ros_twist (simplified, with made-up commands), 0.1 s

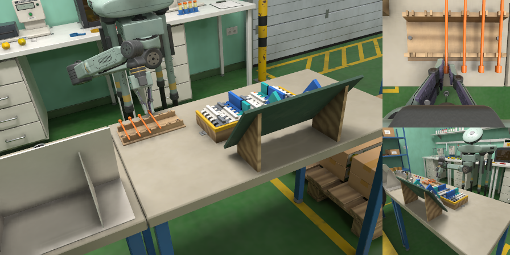R 644 -142 887, 34 0 -94, 0 -100 0, 11. Base. Camera 1792 -378 1462, -81 29 -51, 39 91 -10

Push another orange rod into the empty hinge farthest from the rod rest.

twist: {linear: {x: -0.019, y: 0.163, z: 0.085}, angular: {x: 0.00, y: 0.00, z: 0.00}}
gripper: {position: 0.000}
cmd_vel: {linear: {x: 0.000, y: 0.000}, angular: {z: 0.00}}
